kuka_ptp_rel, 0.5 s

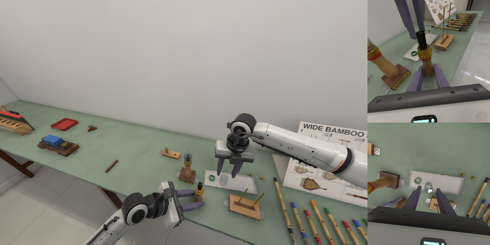R joints 77 25 -85 89 -102 89 62, 481 -93 85, 0 0 -100, 4 -100 0, 50. L joints -12 21 -26 123 37 -50 152, 379 9 24, 48 -68 -55, -82 -57 -1, 34. Torso joints 391. Base. Camera 155 19 574, 78 18 -60, 22 -97 0

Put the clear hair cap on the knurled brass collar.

R: PTP_REL {A1 -1.60, A2 -0.13, A3 -0.92, A4 -0.18, A5 -1.45, A6 -1.60, A7 0.16}
R: GRIP(47.2)
L: GRIP(24.3)
